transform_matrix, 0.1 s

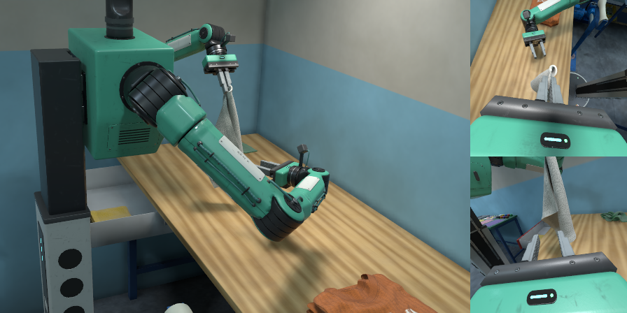R 493 -55 1028, -43 90 -4, 90 43 0, 38. L 451 123 1238, -1 -67 -74, -100 1 0, 6. Base. Camera -349 -1418 1696, 45 81 -37, 89 -46 6
right matrix: -0.020 0.901 -0.433 0.493 0.038 0.433 0.900 -0.055 0.999 0.001 -0.043 1.028; gripper: 0.038
left matrix: -0.008 -1.000 -0.005 0.451 -0.744 0.009 -0.668 0.123 0.668 -0.001 -0.744 1.238; gripper: 0.006
base: 0.000 0.000 0.000

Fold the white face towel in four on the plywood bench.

right matrix: -0.012 0.842 -0.539 0.504 0.027 0.539 0.842 -0.029 1.000 -0.004 -0.029 1.036; gripper: 0.035
left matrix: -0.009 -1.000 -0.006 0.451 -0.744 0.010 -0.668 0.123 0.668 -0.002 -0.744 1.238; gripper: 0.007
